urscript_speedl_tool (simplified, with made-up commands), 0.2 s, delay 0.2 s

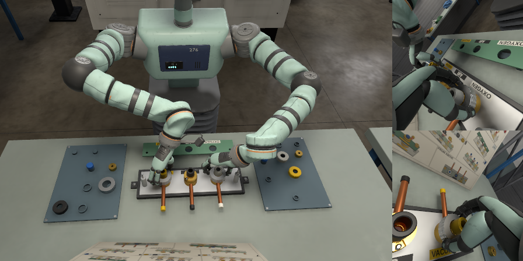R -84 719 439, 0 100 0, -61 0 -79, 45, tips 10 10 104, 21 66 105, 5 68 106. L 84 717 455, -1 100 1, 99 1 -17, 44, tips 14 -10 105, 22 -65 105, 7 -68 105. Base. Camera 771, 2 75 66, 100 -2 0

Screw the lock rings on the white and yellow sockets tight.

right: speedl(in_tool([0.000, 0.000, 0.000, 0.00, 0.00, 0.00]), a=5)
right: rq_move(102)
right: set_thumb([0.000, -0.006, 0.000])
right: set_index([0.001, 0.009, 0.001])
right: set_middle([0.001, 0.009, 0.001])
left: speedl(in_tool([0.000, 0.000, 0.000, 0.00, 0.00, 0.00]), a=5)
left: rq_move(163)
left: set_thumb([0.000, 0.000, 0.000])
left: set_index([0.000, 0.000, 0.000])
left: set_middle([0.000, 0.000, 0.000])
set_base([0.000, 0.000, 0.00])
